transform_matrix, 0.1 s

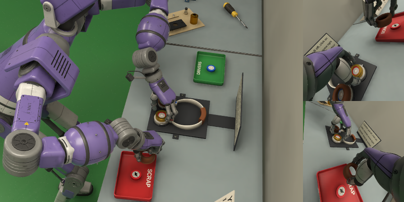R 429 -244 83, -1 0 -100, 71 70 -1, 48, tips 14 15 124, 23 78 125, 7 78 125, -10 43 56. L 446 -23 50, -1 0 -100, -85 53 1, 52, tips 15 -13 125, 24 -80 125, 6 -80 126, -10 -40 66. Base. Camera 556 -1113 1274, -9 68 -73, 99 17 3
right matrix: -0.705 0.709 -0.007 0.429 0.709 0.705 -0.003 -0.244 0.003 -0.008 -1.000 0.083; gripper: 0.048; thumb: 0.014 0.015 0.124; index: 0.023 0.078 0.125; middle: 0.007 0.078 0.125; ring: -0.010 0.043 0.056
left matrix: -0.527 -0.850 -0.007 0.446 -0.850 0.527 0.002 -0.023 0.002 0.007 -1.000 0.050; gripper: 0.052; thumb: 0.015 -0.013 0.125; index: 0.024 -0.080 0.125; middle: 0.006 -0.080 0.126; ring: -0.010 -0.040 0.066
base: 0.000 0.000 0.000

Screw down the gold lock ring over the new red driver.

right matrix: -0.705 0.709 -0.008 0.429 0.709 0.705 -0.003 -0.245 0.003 -0.008 -1.000 0.083; gripper: 0.033; thumb: 0.018 0.058 0.111; index: 0.022 0.055 0.120; middle: 0.007 0.056 0.117
left matrix: -0.049 -0.999 -0.007 0.447 -0.999 0.049 -0.002 -0.024 0.002 0.007 -1.000 0.050; ring: -0.010 -0.041 0.065
